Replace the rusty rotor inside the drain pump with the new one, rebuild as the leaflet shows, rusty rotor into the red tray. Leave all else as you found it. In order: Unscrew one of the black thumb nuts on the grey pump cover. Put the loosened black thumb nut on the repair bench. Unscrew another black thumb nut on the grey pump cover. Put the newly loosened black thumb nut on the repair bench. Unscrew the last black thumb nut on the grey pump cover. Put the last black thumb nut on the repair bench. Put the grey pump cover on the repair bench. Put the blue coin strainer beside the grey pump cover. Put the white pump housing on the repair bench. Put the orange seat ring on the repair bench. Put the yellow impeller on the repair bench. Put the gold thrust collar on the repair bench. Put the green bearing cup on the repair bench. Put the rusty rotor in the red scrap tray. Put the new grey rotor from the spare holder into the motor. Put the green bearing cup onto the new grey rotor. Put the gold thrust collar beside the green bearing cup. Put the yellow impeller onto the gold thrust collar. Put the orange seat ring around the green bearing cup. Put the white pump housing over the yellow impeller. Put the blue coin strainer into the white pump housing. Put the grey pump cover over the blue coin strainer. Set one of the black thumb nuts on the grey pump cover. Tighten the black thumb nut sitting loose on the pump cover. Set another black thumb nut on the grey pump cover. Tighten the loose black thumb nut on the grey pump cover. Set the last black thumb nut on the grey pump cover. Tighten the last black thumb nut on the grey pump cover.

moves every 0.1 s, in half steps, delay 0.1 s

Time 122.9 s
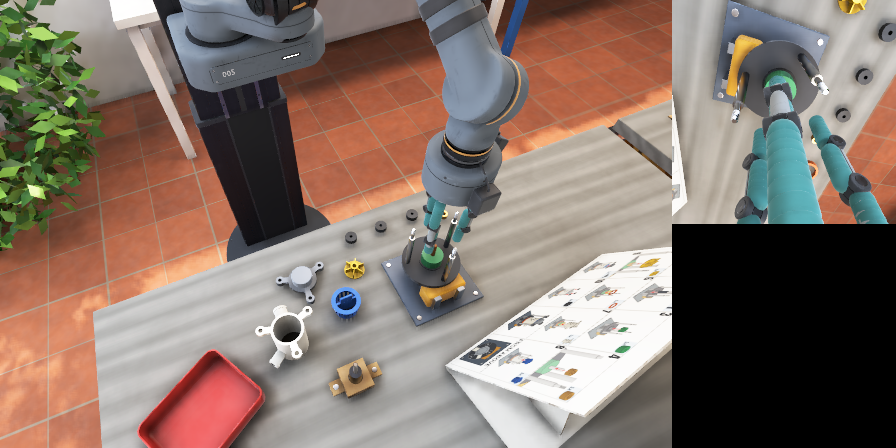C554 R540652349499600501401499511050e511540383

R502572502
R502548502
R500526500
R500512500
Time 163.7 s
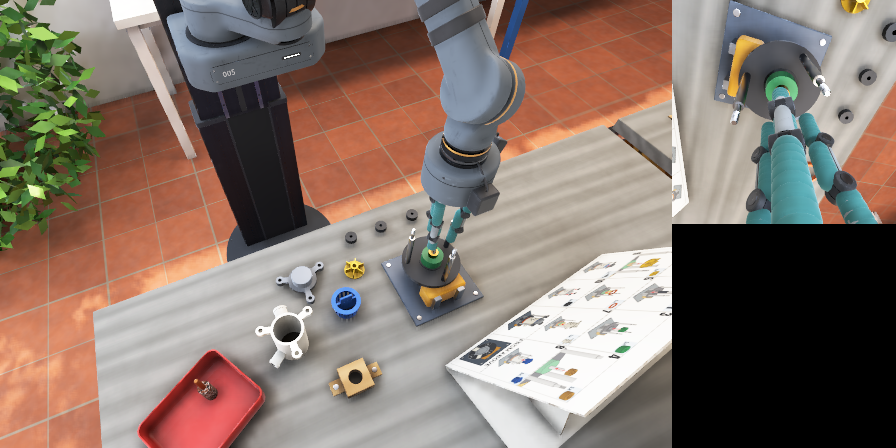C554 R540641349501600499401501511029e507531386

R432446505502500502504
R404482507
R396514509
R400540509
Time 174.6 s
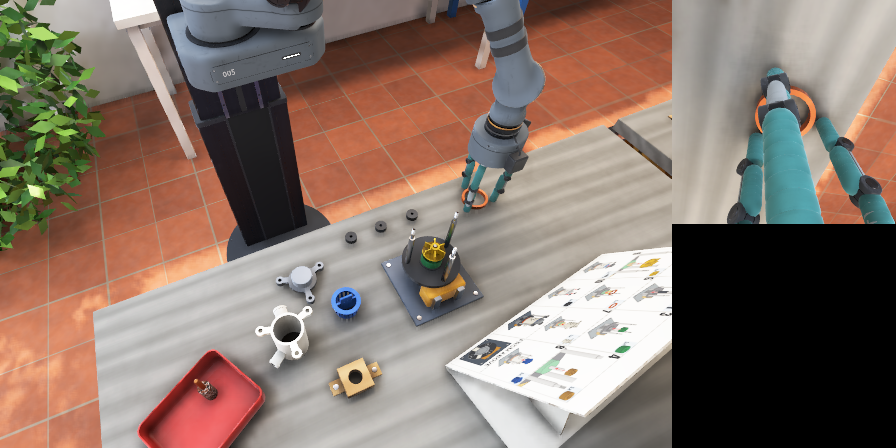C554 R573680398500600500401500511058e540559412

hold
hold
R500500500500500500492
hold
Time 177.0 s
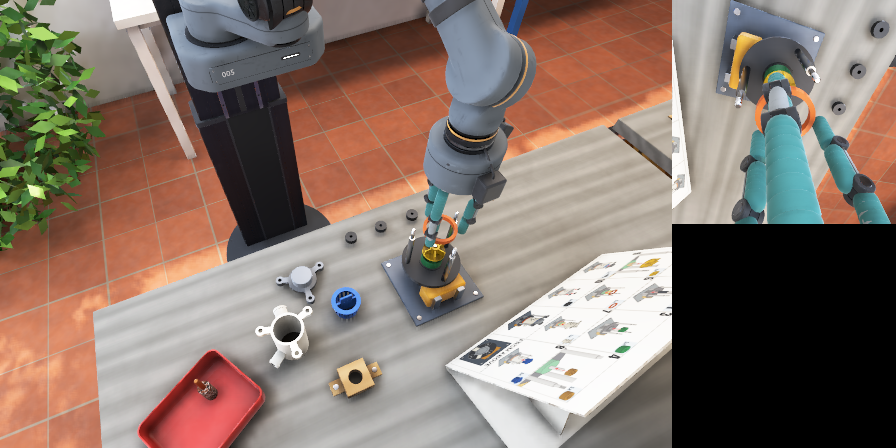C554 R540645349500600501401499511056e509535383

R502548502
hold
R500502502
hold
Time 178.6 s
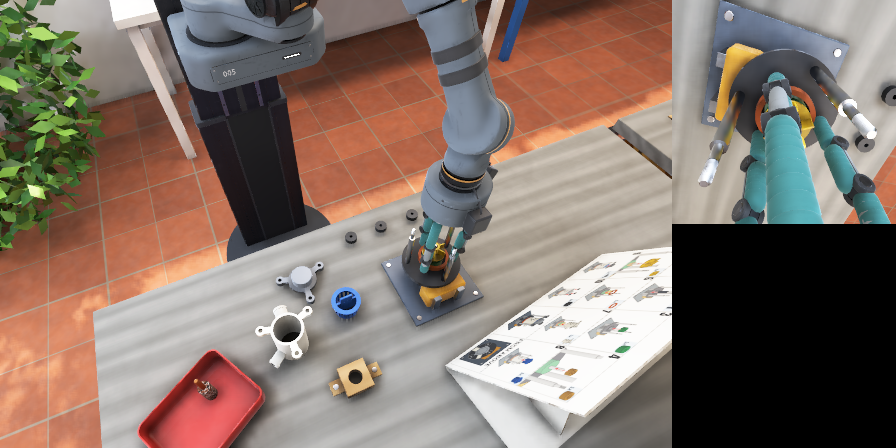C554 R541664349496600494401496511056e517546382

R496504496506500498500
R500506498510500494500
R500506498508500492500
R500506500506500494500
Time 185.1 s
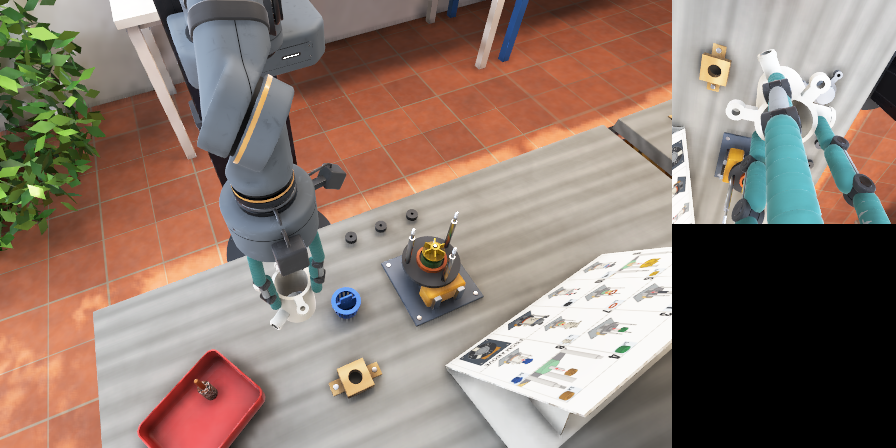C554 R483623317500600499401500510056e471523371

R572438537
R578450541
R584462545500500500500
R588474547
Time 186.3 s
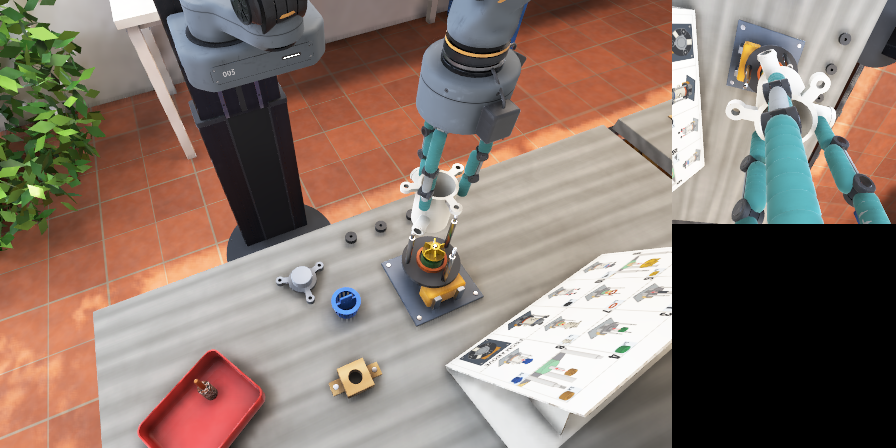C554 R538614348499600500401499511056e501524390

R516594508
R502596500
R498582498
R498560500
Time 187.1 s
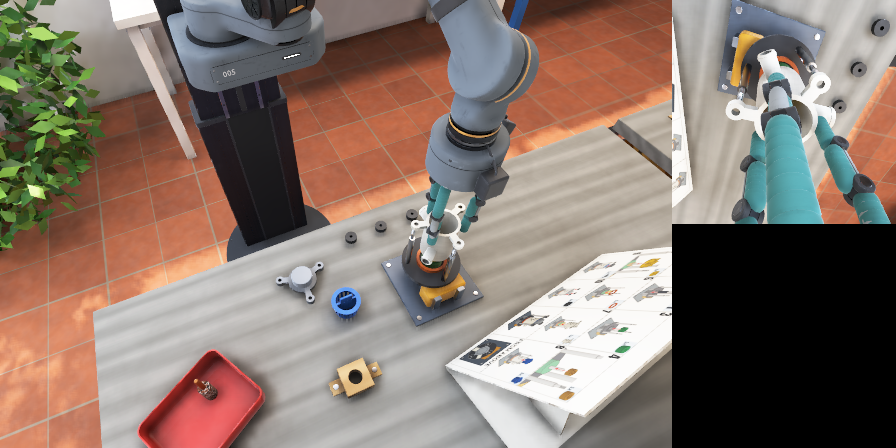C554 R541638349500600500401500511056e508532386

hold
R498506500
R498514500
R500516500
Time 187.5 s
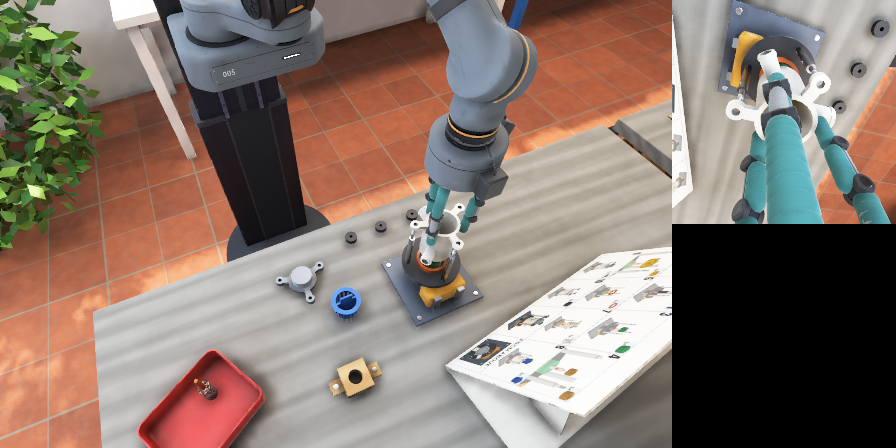C554 R540640349500600500401500511056e508533385

R500512500
R500506500
hold
hold
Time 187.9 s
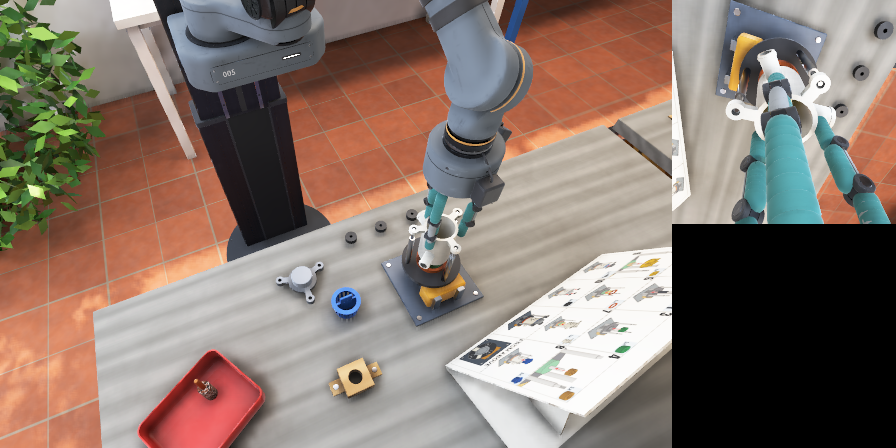C554 R540642349500600500401500511056e508533385

hold
R500516500
R500532500
R502530500
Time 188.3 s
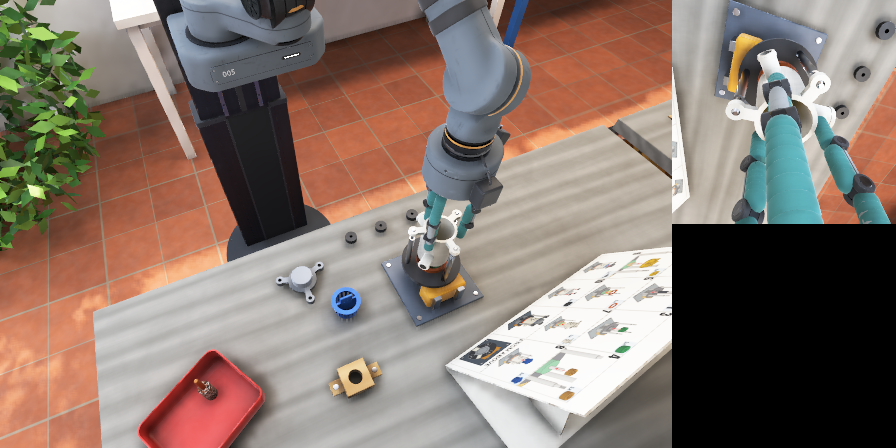C554 R540645349500600500401500511056e509535384

R502518500
hold
hold
R500502500
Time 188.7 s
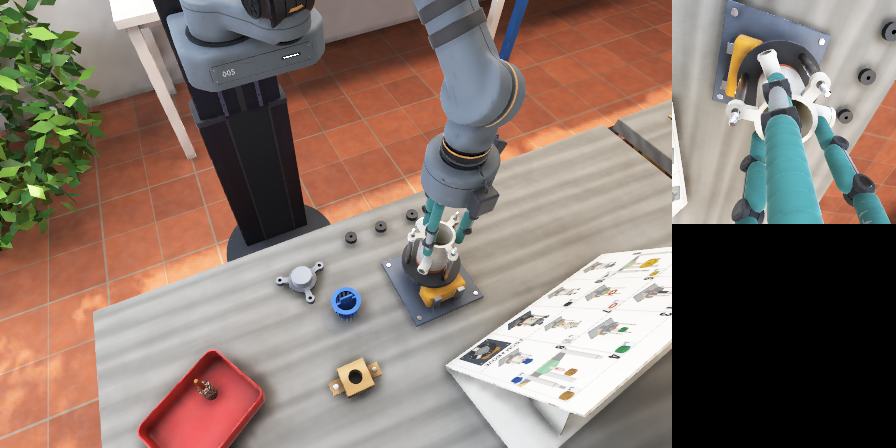C554 R540647349500600500401500511056e510536383

hold
R500504500500500500514
hold
hold
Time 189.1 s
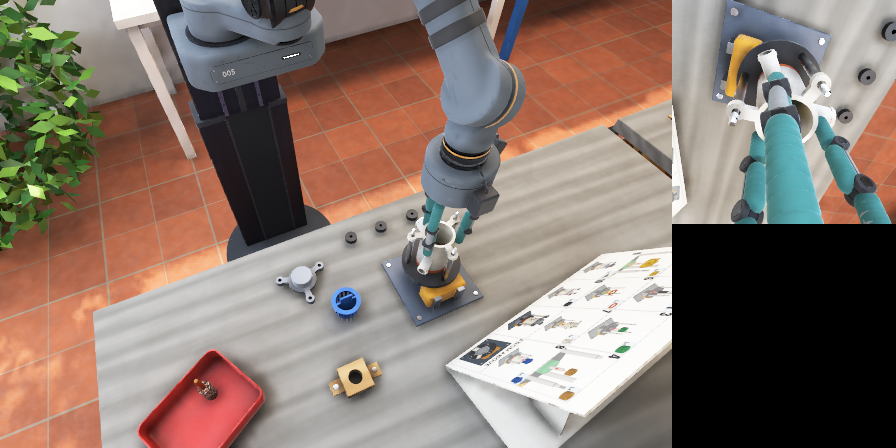C554 R540648349500600500401500511063e510537383

hold
R500494500
R500466500
R494436498
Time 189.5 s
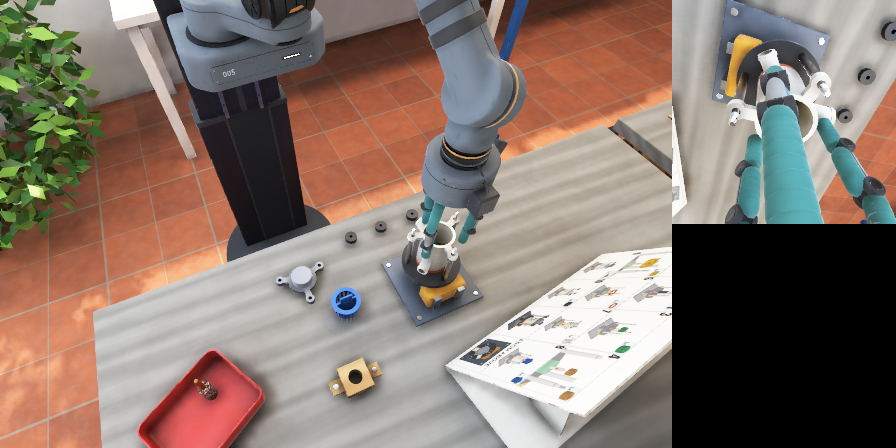C554 R540645349500600500401500511071e509535384

R472428488
R446436476500500500460
R422460463500500500460
R406486455502500502460
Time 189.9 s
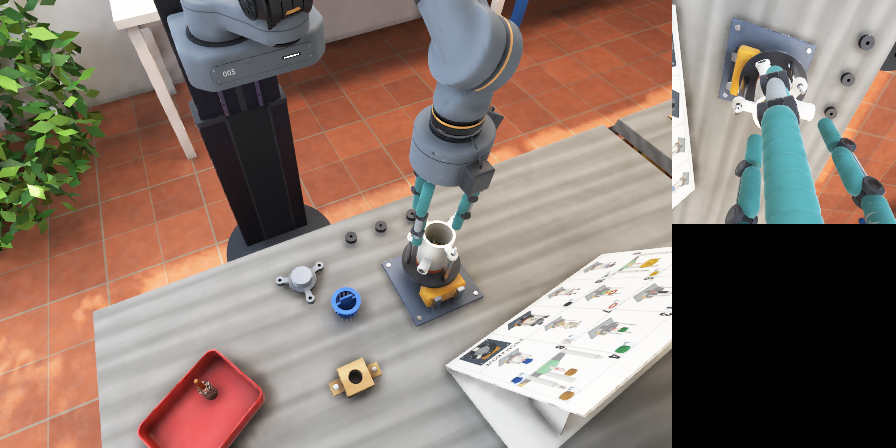C554 R530631344501600499401501511064e499526385

R402508455502500502460
R404524457502502500467
R414544461
R424564465
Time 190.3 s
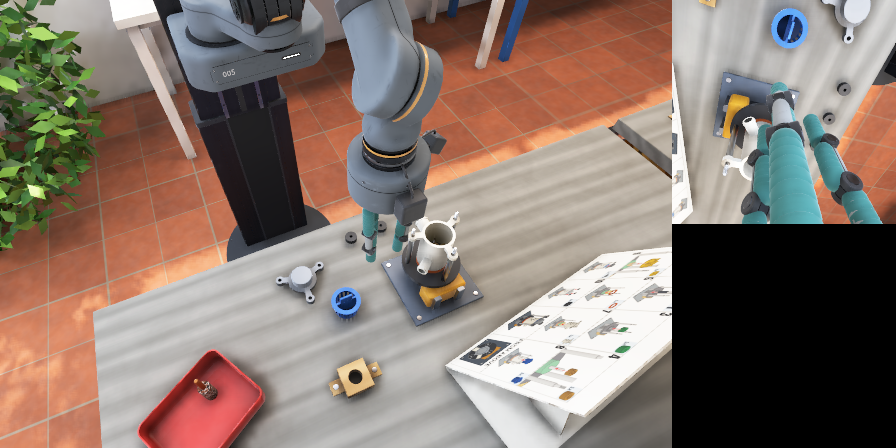C554 R509636334501600500401501512029e488527376

R444584472
R464594482
R480588490
R492570496
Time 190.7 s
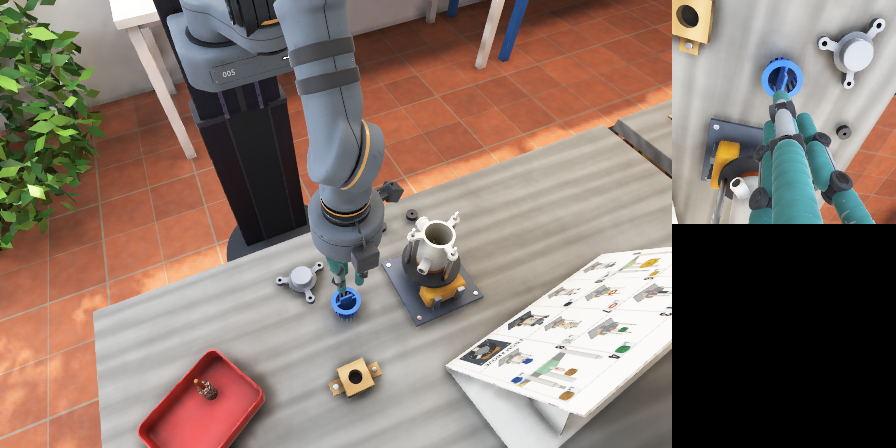C554 R499658330500600501401500512023e485537365

R500540500
hold
hold
hold
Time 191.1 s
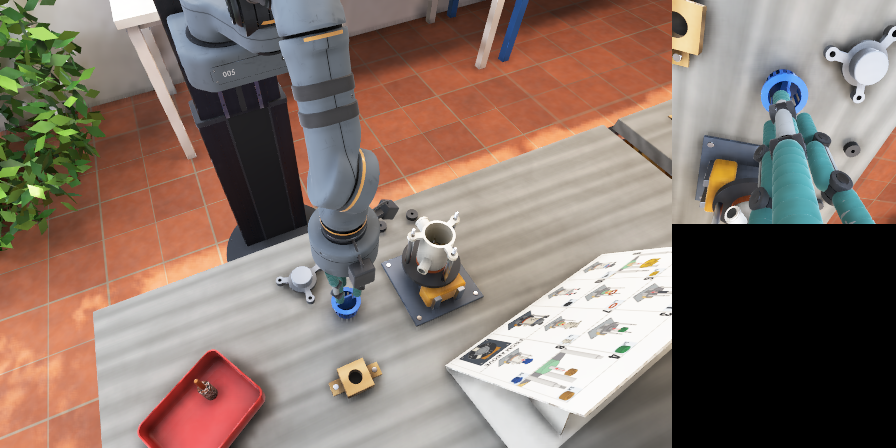C554 R499661330500600500401500512023e486540363

R500526500
R500550500
R500550498
R500536498
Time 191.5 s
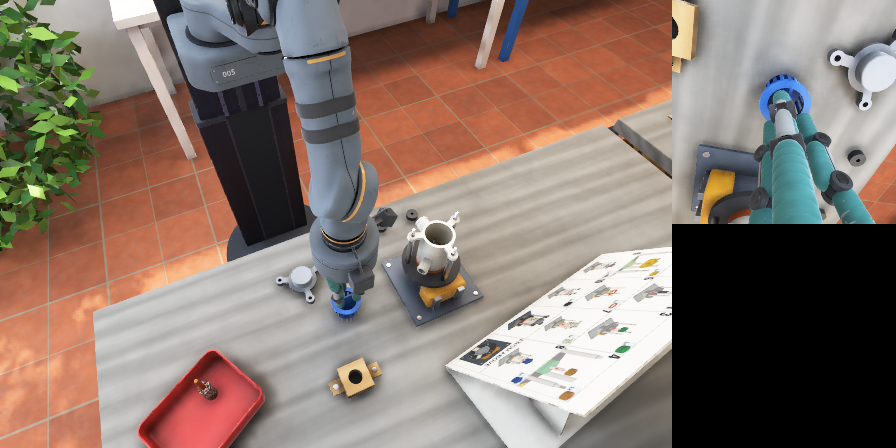C554 R499670329500600501401500512023e487546360

R500518502
hold
hold
R500500500500500500478
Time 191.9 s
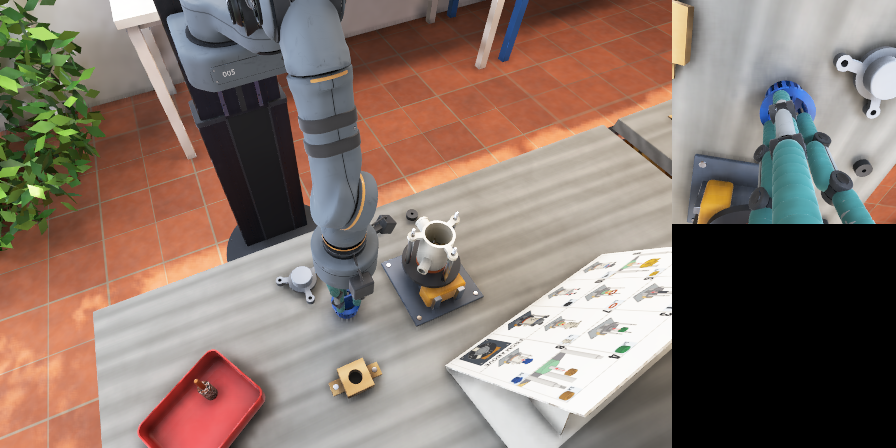C554 R499671330500600500401500512023e488547359

hold
hold
hold
hold
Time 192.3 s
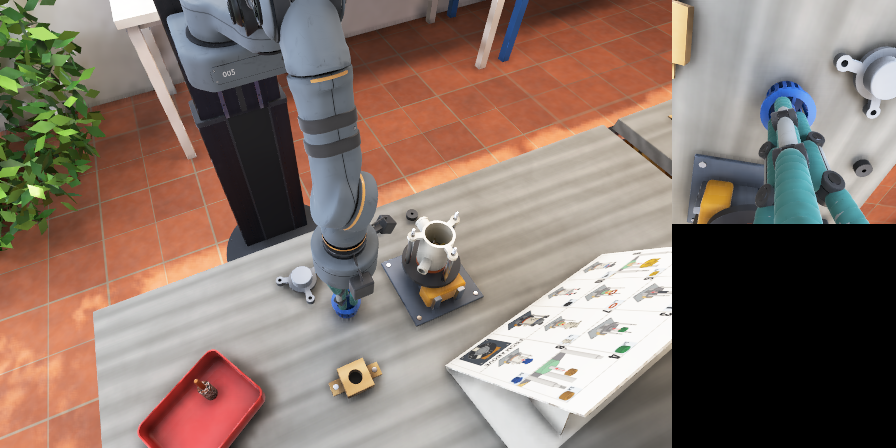C554 R499671330500600500401500512010e488548359

hold
hold
hold
R500494500
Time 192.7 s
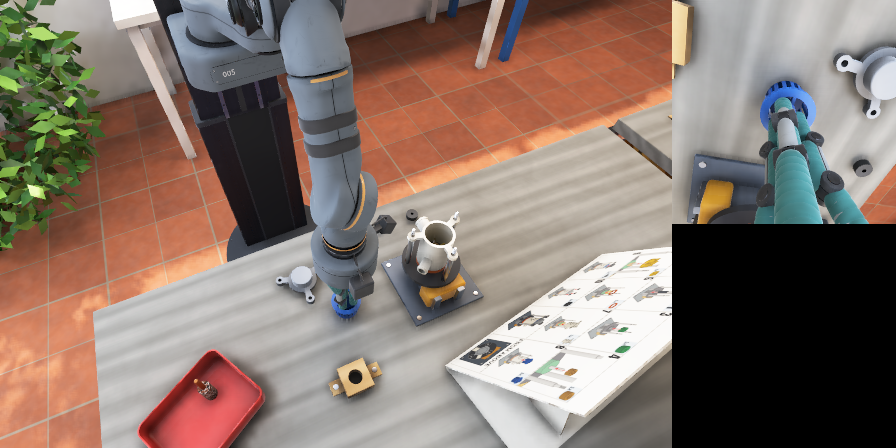C554 R499671330500600500401500512009e488548359

R500466500
R502436500
R506412502
R510402506
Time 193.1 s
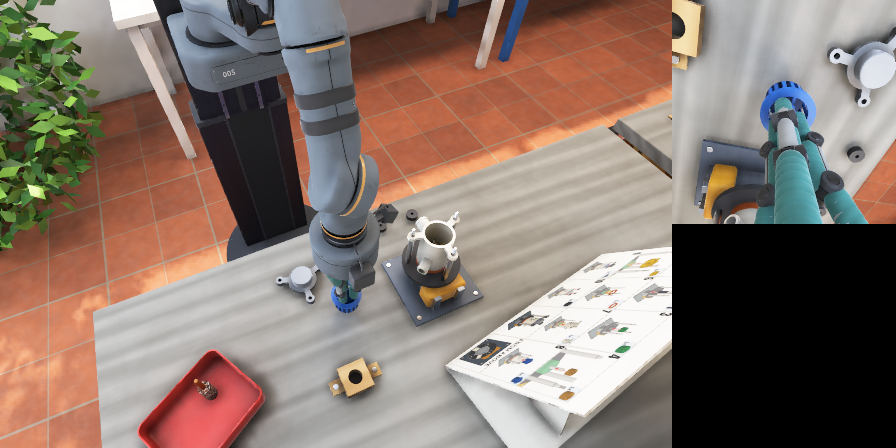C554 R500659330501600500401501512009e486538364

R518400510
R526402512
R540406518
R554416524
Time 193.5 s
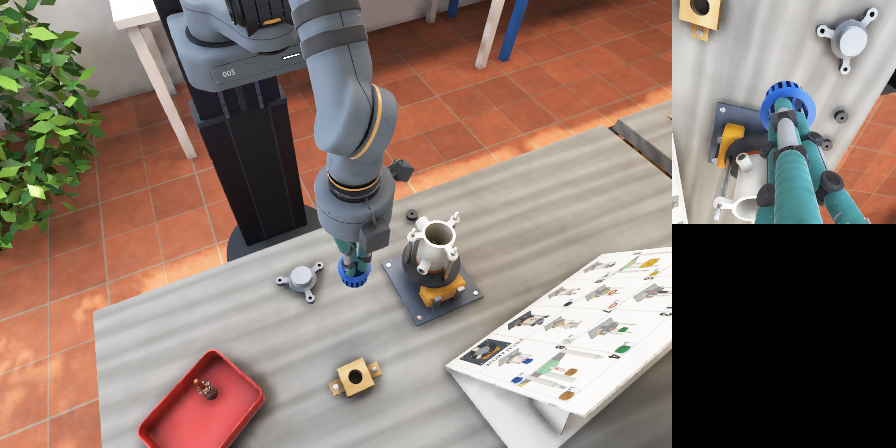C554 R506637333501600500401501512009e486526375

R570432529500500502500
R582448535
R590468539
R594484539
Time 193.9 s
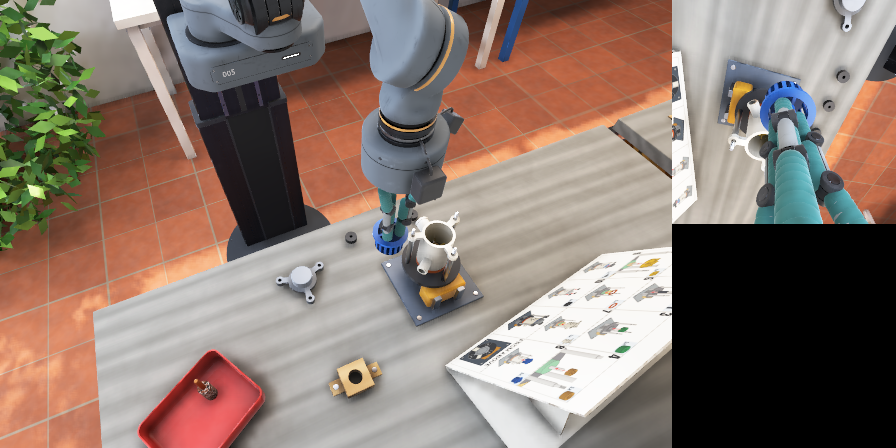C554 R523625340500600500401500512009e494523384

R594502539
R588516537
R556532526
R522542510
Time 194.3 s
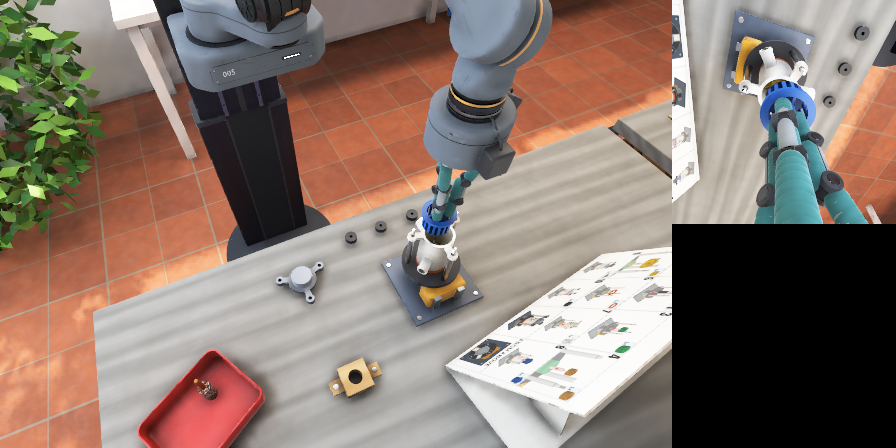C554 R541629349499600500401499511009e505528387

R502530500
hold
hold
hold
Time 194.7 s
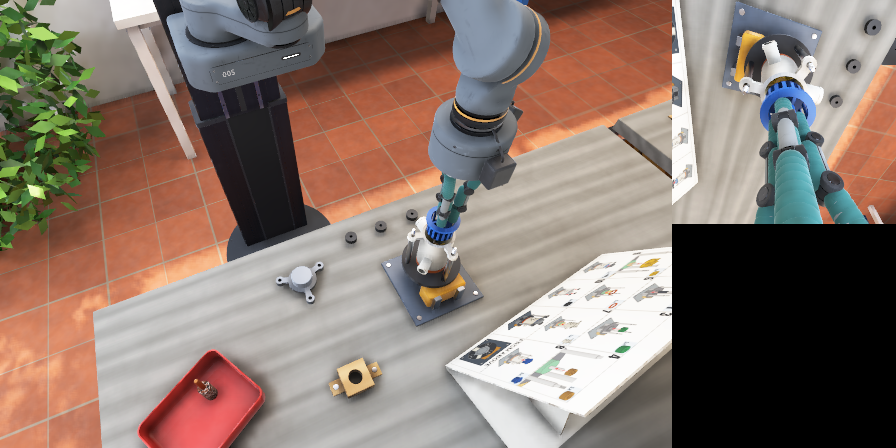C554 R541632348500600500401500512009e506529386

R500508500
R500514500
R500516500
R500514500
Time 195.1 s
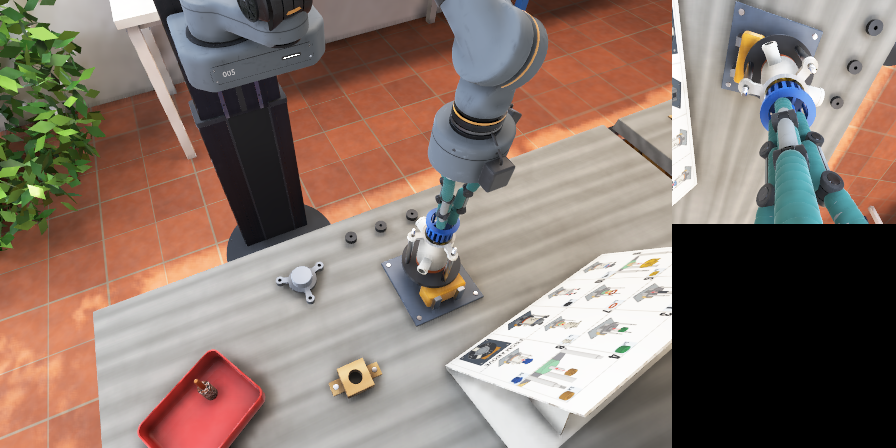C554 R541634348500600500401500512009e506530386

hold
hold
hold
R500520500
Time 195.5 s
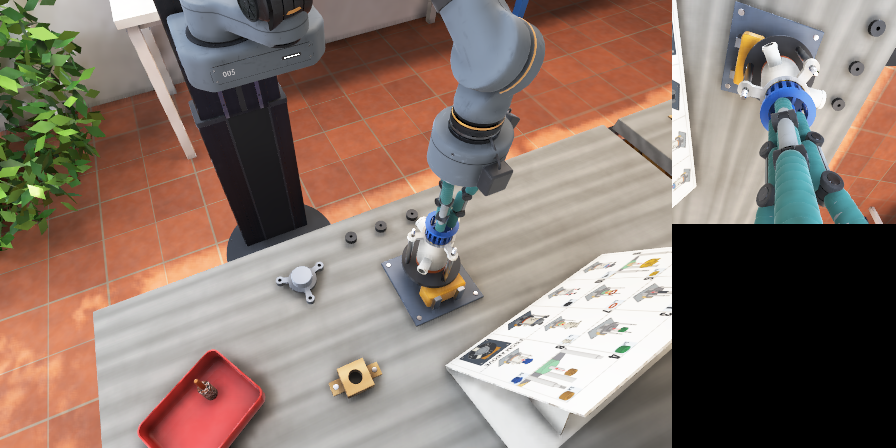C554 R541635348500600500401500512009e507531385

R502538500
R502536500
R500522500
R500510500
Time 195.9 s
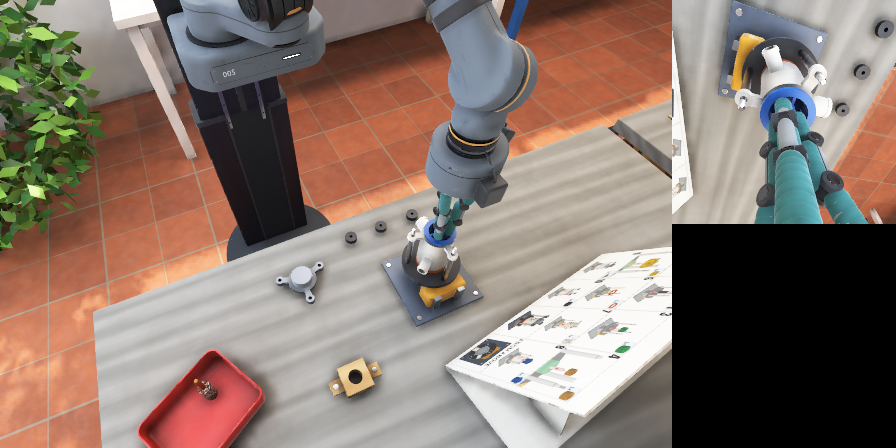C554 R541642348500600500401500512009e508534384

hold
hold
R500500500500500500513
hold
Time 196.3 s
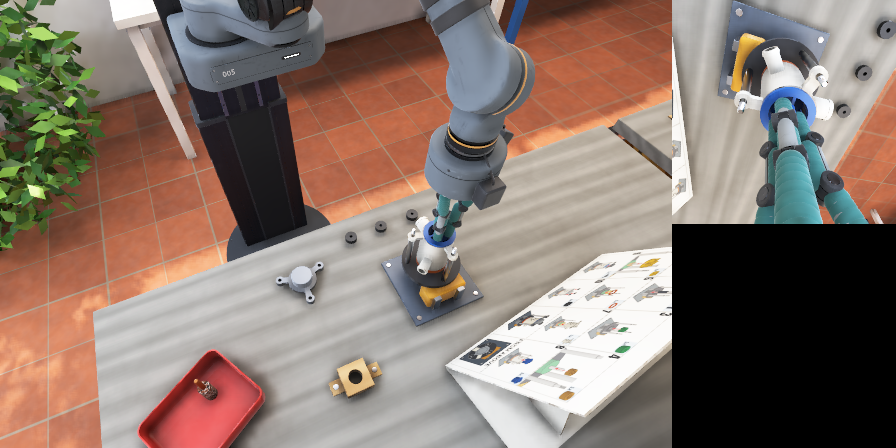C554 R541642348500600500401500512010e508534384

hold
hold
hold
hold
R496486500
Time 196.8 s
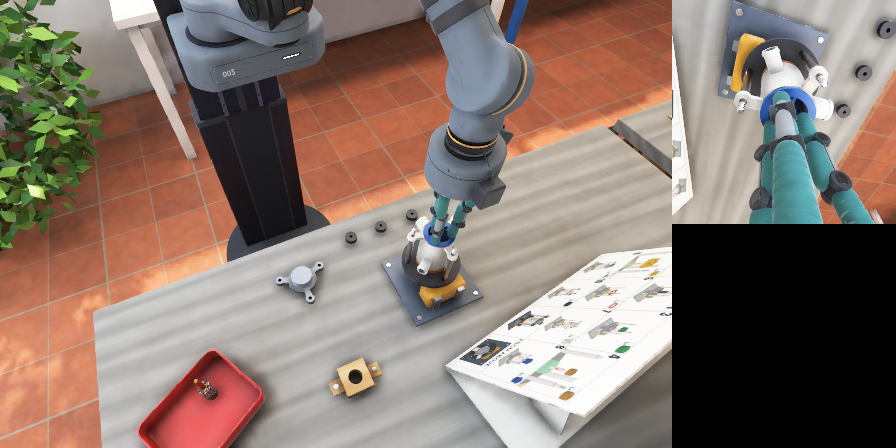C554 R541642348500600500401500512022e508534384

R490462500
R466454500
R432466499
R406482495502500500531e448464506
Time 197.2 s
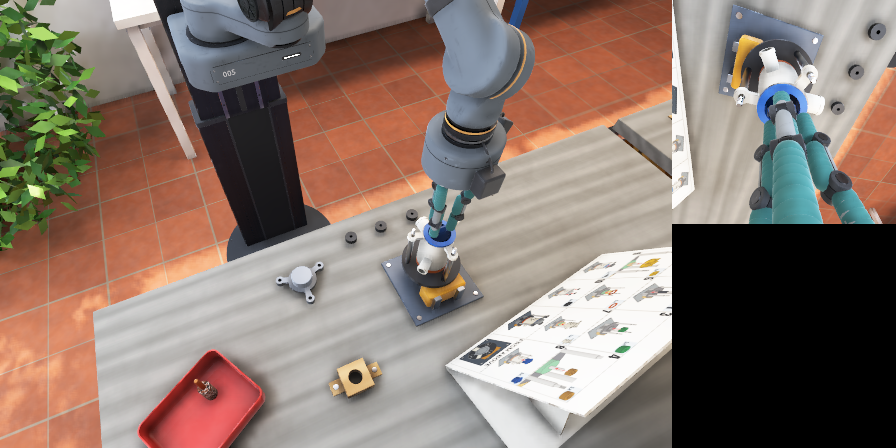C554 R536635348500600499401500511022e502527386

R400492493e446470502
R402496497
R400498497
R400504497
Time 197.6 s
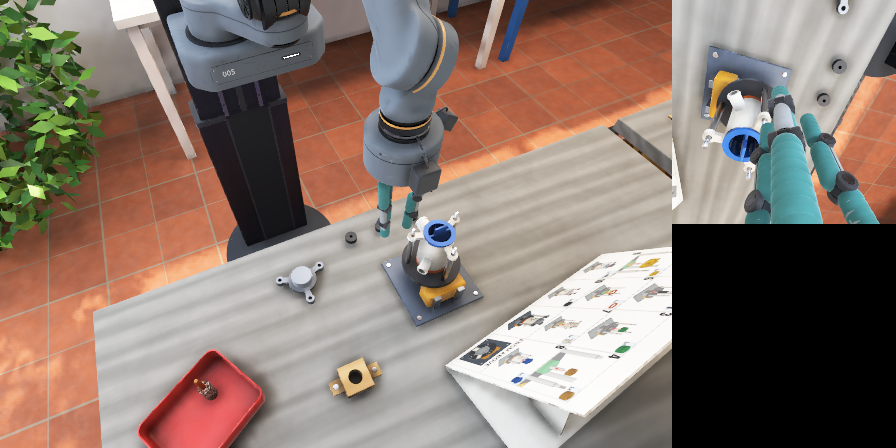C554 R514633347501600500401501512040e489520386

R400510497
R404522497
R410536497
R420552497
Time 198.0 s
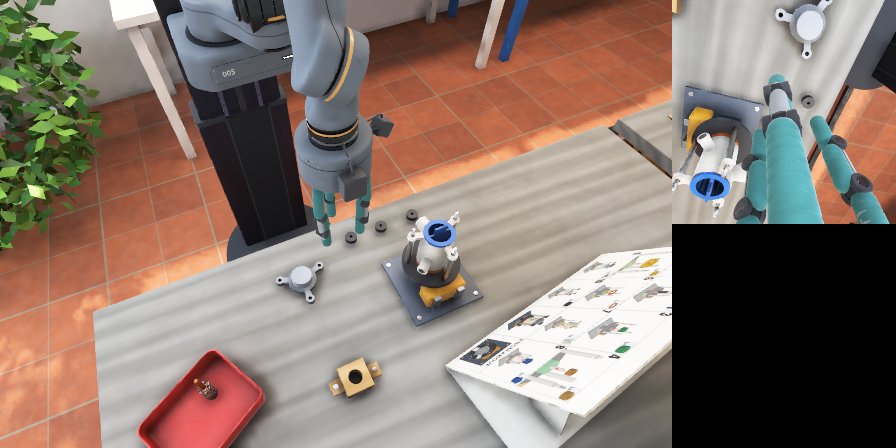C554 R492637346501600500401501512053e478519382

R434568497
R450582496
R466590498
R482586500
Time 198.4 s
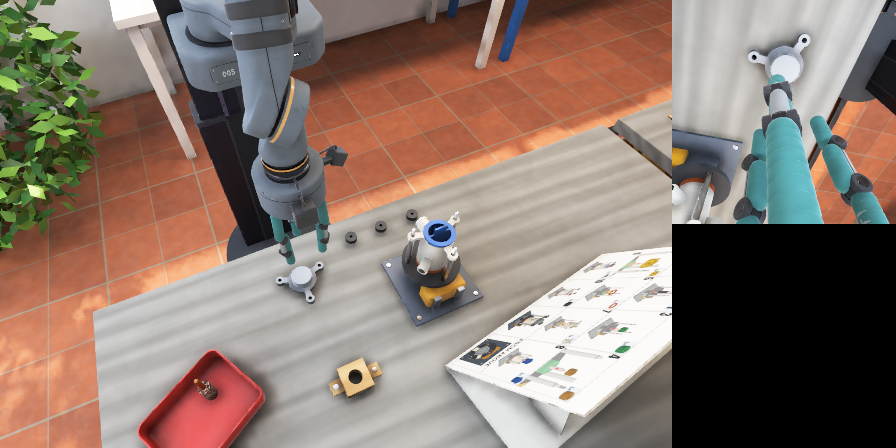C554 R478653345500600501401500512053e473528369

R492572500
R498548500498498500500
R500520500
hold
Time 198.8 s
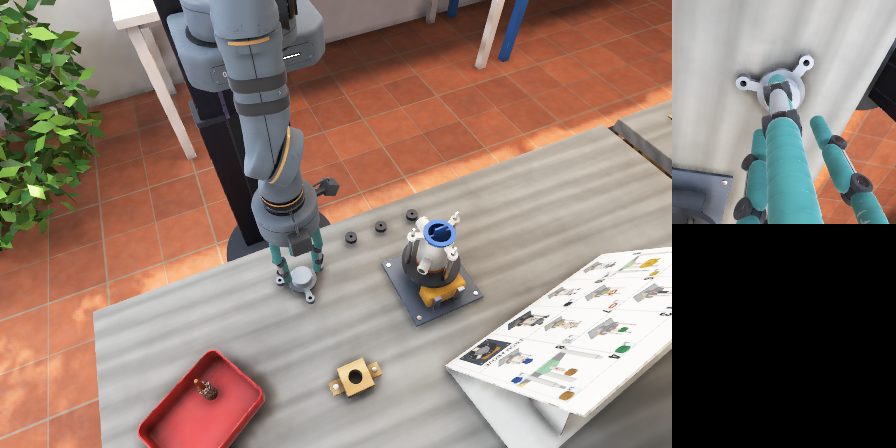C554 R476667345500600500401500511053e473536362

hold
R500500500
R500504500
R500526500500502500500
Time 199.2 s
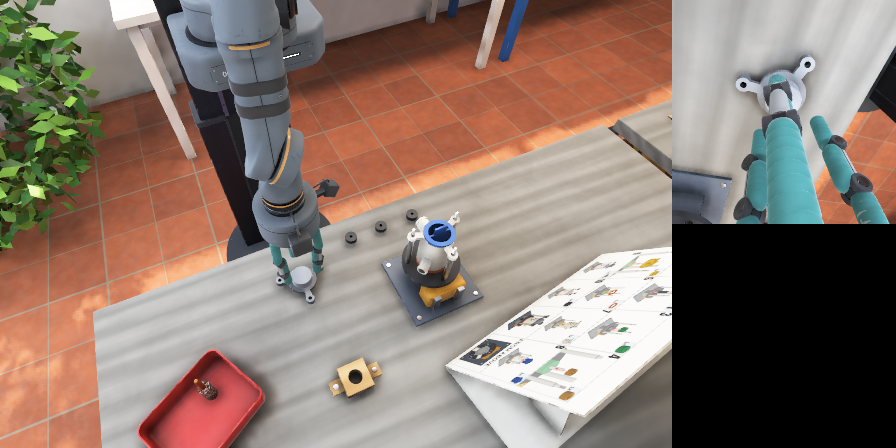C554 R476667345500600500401500511053e473536362

R502546500
R502546500
R502534500
R500518500
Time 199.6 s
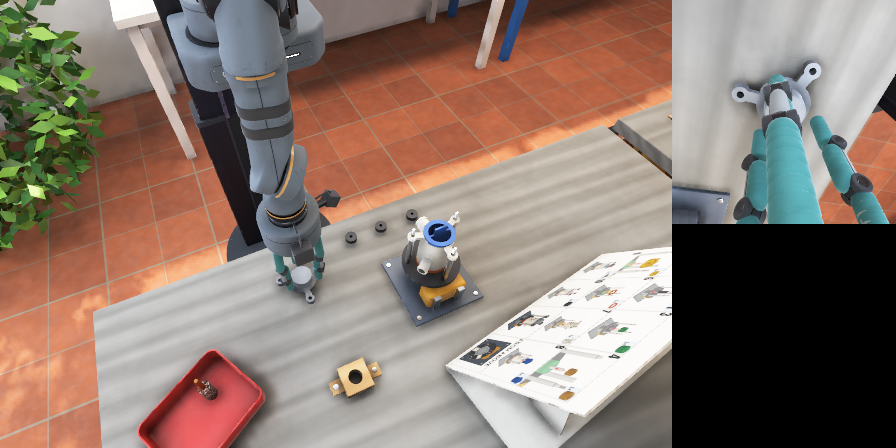C554 R477675345500600500401500512053e474544357

hold
hold
R500500500500502500480
hold
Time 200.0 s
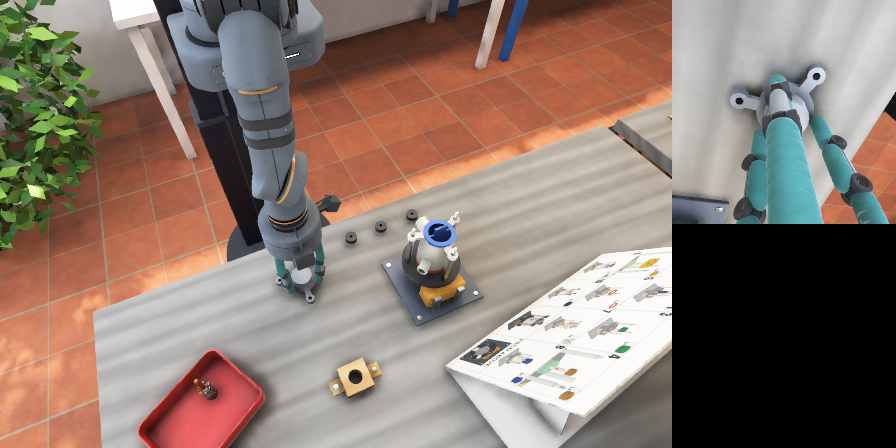C554 R477677345500600500401500512051e474545357

R500500500500500500500
hold
hold
hold
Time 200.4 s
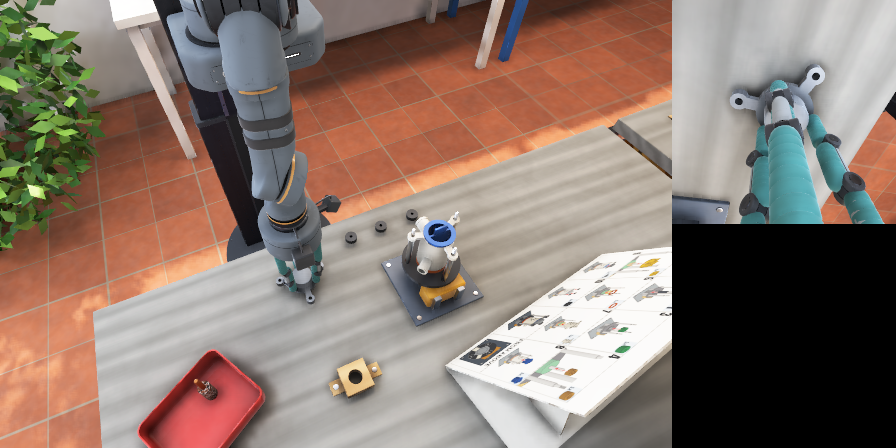C554 R477677345500600500401500512041e474545357

hold
hold
R500494500
R502466500
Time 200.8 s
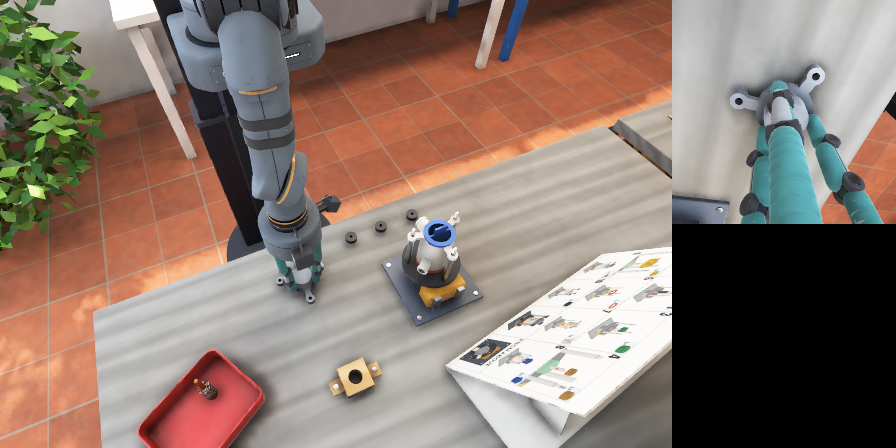C554 R477677345500600500401500512041e474545357

R502434500500500500490
R506410502
R510398504
R520396502
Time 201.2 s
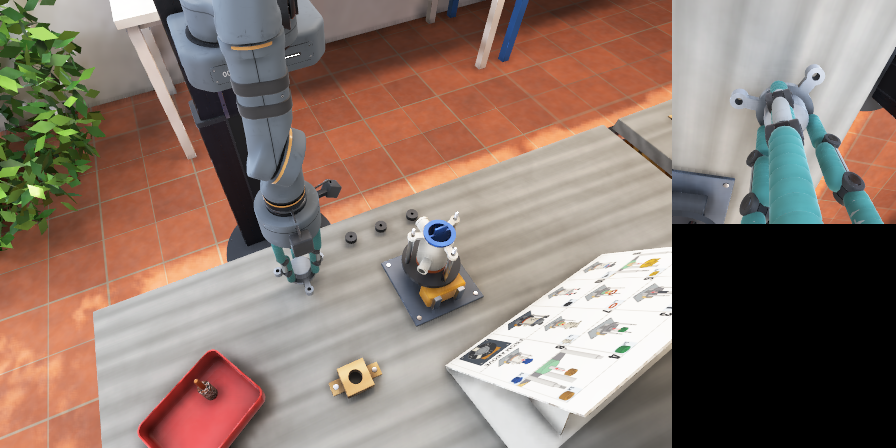C554 R478661345500600499401500513041e474529368

R532400502
R548408502
R564418503
R580434503
